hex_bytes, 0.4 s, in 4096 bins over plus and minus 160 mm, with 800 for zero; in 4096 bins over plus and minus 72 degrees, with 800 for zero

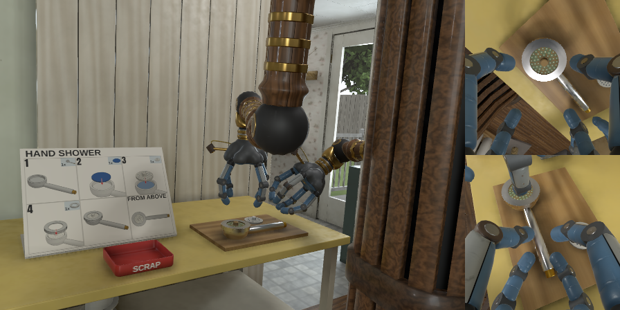R 175 309 1210, -74 65 -17, 29 54 79, 40, tips 0 -30 179, 30 0 179, 0 30 179, -30 0 179. L 49 274 1118, 0 100 0, -63 0 78, 107, tips 0 64 179, 63 0 179, 0 -63 179, -63 0 179. Camera 416, 1 13 99, 100 -6 0

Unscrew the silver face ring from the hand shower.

73190F9EF7E9825824CC58008008008008008008008008008008008008728AFADB80A803916722800800800800800800800800800800800800
